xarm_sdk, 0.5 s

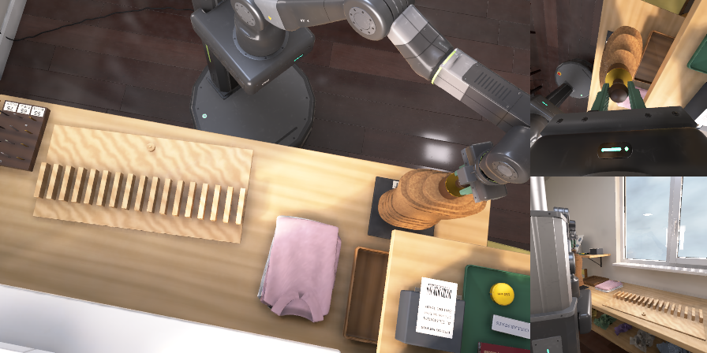R 731 36 463, 0 1 -100, 88 -47 -1, 32. Base. Camera 623 -439 1478, -16 14 -98, 62 78 1
arm.set_servo_cartesian([731.1, 35.9, 463.4, -179.6, -0.2, 61.9])
arm.set_gripper_position(248)
base.move(0.0, 0.0, 0.0)

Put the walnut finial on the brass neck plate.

arm.set_servo_cartesian([730.3, 36.2, 455.7, -179.7, -0.2, 61.9])
arm.set_gripper_position(0)
base.move(-0.1, -0.1, 0.0)
